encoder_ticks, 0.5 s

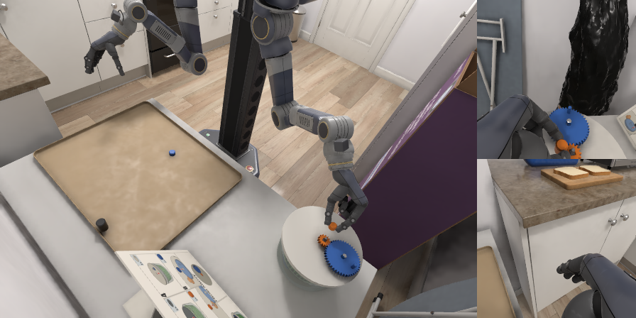R joints -65 18 70 129 -17 -90 41, 448 -198 159, 33 38 -86, 67 -74 -7, 96, tips 15 -12 123, 21 106 124, 4 106 125, -13 107 122, -28 104 102. L joints 88 33 -27 92 14 -65 60, 352 703 173, 68 13 -72, 19 -98 0, 6, tips 15 -31 124, 16 -59 126, 7 -44 65, -10 -42 57, -22 -42 52. Torso joints 507. Base. Camera 786 674 726, -55 -37 -75, -68 72 14
1314,2253,2839,3514,1853,1025,2514,96,15,-12,123,21,106,124,4,106,125,-13,107,122,-28,104,102,3048,2420,1739,3090,2212,1304,2735,6,15,-31,124,16,-59,126,7,-44,65,-10,-42,57,-22,-42,52,507,0,0,2048

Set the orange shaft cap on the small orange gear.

1313,2253,2839,3514,1854,1025,2514,96,15,-12,123,21,106,124,4,106,125,-13,107,122,-28,104,102,3010,2441,1742,3039,2205,1326,2768,0,16,-38,122,17,-51,124,7,-44,65,-10,-42,57,-22,-42,52,507,0,0,2048
